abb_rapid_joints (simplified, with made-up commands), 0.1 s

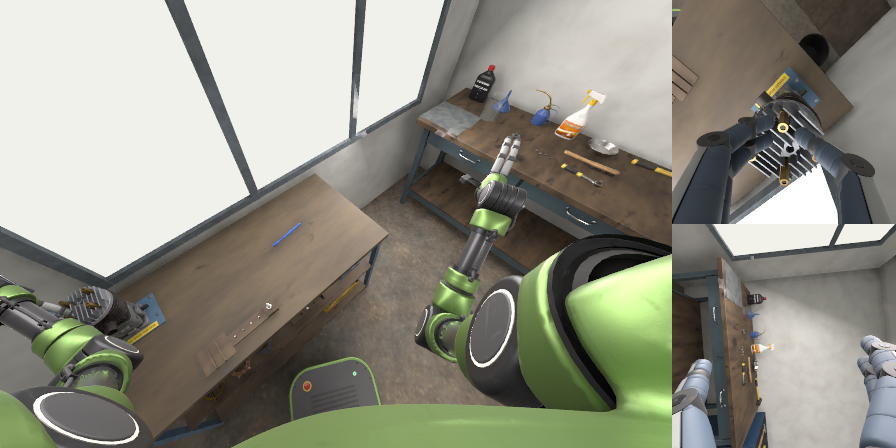R joints 40 10 121 0 -80 0, 547 -613 536, 77 -64 0, 0 0 100, 126, tips 0 -87 139, 12 86 140, -12 85 140. L joints 53 36 65 -11 -64 -163, 459 755 292, -2 -3 -100, 37 93 -3, 23, tips 0 21 146, 12 -19 147, -12 -19 147. Torso joints 834. Base. Camera 104 -15 1029, 56 -12 -82, -22 -98 0
T_ROB_R: MoveAbsJ [40.4,9.7,121.0,0.4,-80.5,-0.4], v10, fine, tool0;
T_ROB_R: g_MoveTo 126.1;
T_ROB_R: Set_thumb [0.0,-86.9,138.9];
T_ROB_R: Set_index [11.5,85.6,139.6];
T_ROB_R: Set_middle [-11.5,85.4,139.9];
T_ROB_L: MoveAbsJ [53.0,35.6,65.0,-11.2,-64.0,-163.1], v10, fine, tool0;
T_ROB_L: g_MoveTo 22.7;
T_ROB_L: Set_thumb [0.0,20.6,145.7];
T_ROB_L: Set_index [11.5,-19.0,146.9];
T_ROB_L: Set_middle [-11.5,-19.4,146.9];
Set_torso [833.8];
Set_base [0.0,0.0,0.0];

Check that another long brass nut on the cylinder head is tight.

T_ROB_R: g_MoveTo 125.6;
T_ROB_R: Set_thumb [0.0,-86.8,139.0];
T_ROB_R: Set_index [11.5,86.6,138.8];
T_ROB_R: Set_middle [-11.5,85.5,139.3];
T_ROB_L: MoveAbsJ [53.1,36.3,68.7,-10.8,-68.5,-164.2], v150, fine, tool0;
T_ROB_L: Set_thumb [0.0,21.4,145.5];
T_ROB_L: Set_index [11.5,-19.3,146.6];
T_ROB_L: Set_middle [-11.5,-19.9,146.7];
